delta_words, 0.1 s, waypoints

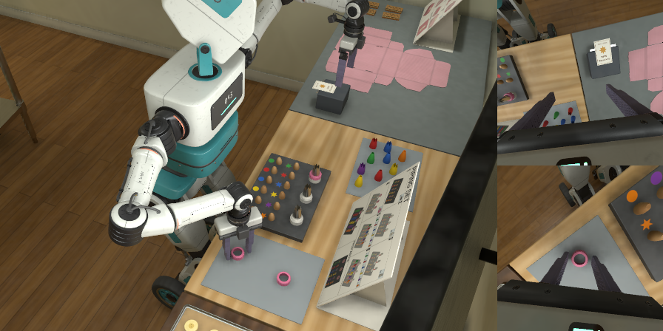R -9 1201 816, -1 100 0, 92 1 38, 57. L 375 990 1460, 0 100 0, 44 0 90, 128. Base. Camera 1223, 1 71 70, 100 -2 0

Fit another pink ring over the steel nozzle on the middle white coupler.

R down 4 tipaway 0 L right 0 B500500500
